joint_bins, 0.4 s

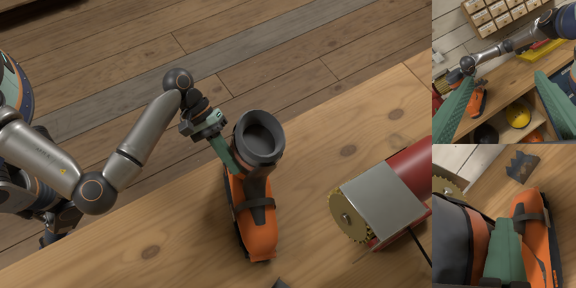R joints 64 65 -54 98 -157 110 145, 476 -560 213, 19 -81 -56, -63 34 -70, 0. L joints 57 28 -17 92 -48 90 -62, 387 82 391, -35 -93 -7, -87 35 -35, 80. Torso joints 383. Camera 140 -890 1130, 31 38 -87, 85 -53 7

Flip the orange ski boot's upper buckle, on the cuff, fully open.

152 134 102 136 141 132 108 1 127 129 129 129 129 128 128 255 128
